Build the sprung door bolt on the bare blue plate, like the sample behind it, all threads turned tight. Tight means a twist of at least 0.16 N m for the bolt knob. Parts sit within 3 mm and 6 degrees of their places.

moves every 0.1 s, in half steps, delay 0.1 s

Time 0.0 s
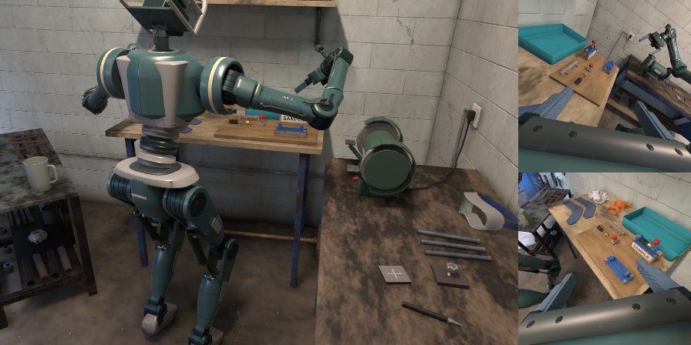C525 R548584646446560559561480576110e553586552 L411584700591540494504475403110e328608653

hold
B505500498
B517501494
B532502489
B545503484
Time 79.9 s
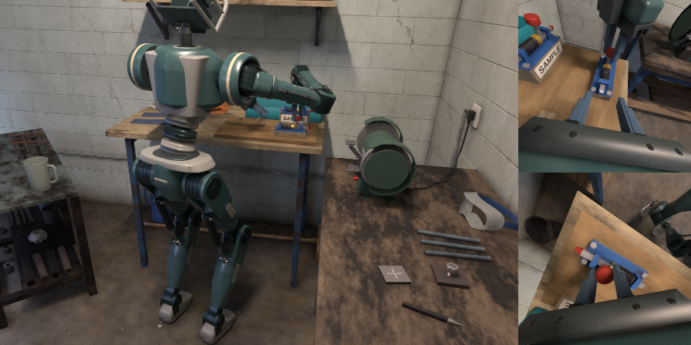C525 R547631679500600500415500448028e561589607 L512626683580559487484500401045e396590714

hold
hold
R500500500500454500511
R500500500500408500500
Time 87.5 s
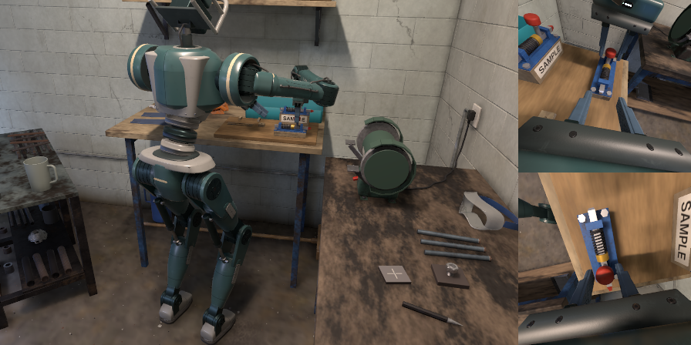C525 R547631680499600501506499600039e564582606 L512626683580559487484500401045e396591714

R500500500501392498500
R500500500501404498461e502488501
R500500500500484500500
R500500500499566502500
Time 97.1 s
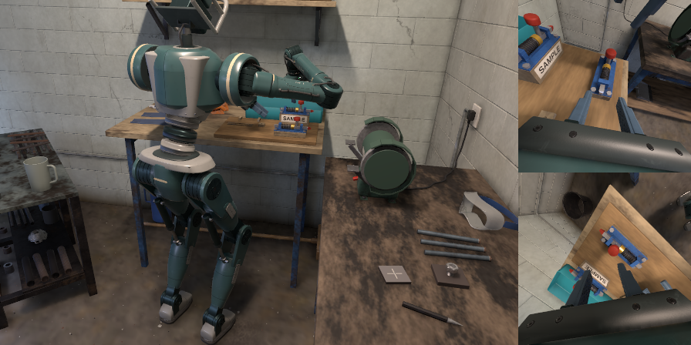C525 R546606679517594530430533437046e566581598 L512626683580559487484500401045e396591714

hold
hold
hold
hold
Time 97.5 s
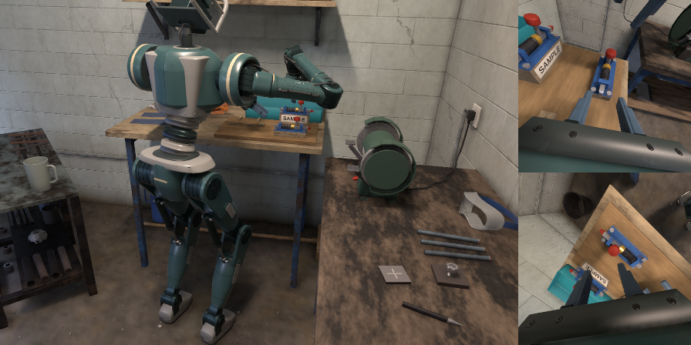C525 R546606679517594530429533437046e566581598 L512626683580559487484500401045e396591714

hold
hold
hold
hold
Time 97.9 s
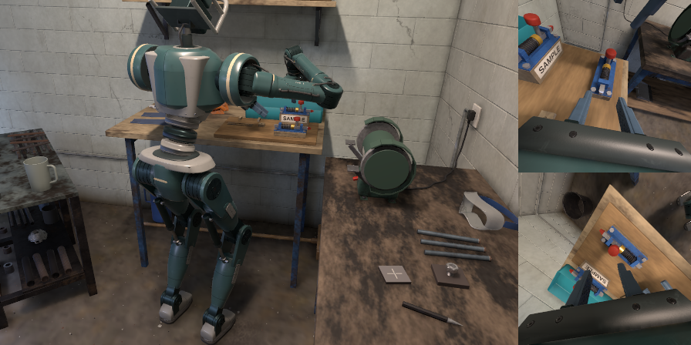C525 R546606679517594530429533437046e565581598 L512626683580559487484500401045e396591714

done
